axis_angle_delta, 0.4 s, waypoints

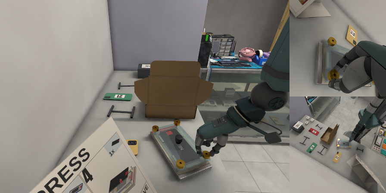R 387 241 52, 0 0 -100, 83 56 0, 8, tips 10 31 125, 16 64 125, 7 45 70. Base. Camera 291 636 452, 59 -64 -49, -73 -68 1

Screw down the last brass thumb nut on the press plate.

position: 0.0 -0.1 0.0; rotation: 0.31 0.57 -0.76 0.1; gripper: 1.6; thumb: 0.3 -0.5 0.0; index: 0.1 0.6 0.0; middle: 0.0 0.0 0.0
base: 0.0 0.0 0.0
